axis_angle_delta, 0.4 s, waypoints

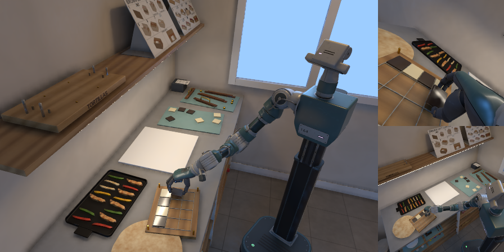R 599 -369 56, 19 -7 -98, 58 -79 17, 47, tips 15 16 125, 24 78 125, 6 78 125, -10 43 56, -22 41 51. Base. Camera 1265 270 1009, -64 -56 -53, -67 74 3

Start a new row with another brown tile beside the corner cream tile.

position: -0.1 -0.2 0.0; gripper: 3.3; thumb: 0.1 1.3 -0.2; index: -0.1 -0.6 -0.1; middle: 0.0 -0.6 -0.1; ring: 0.0 0.0 0.0; little: 0.1 -0.1 0.0
base: 0.0 0.0 0.0
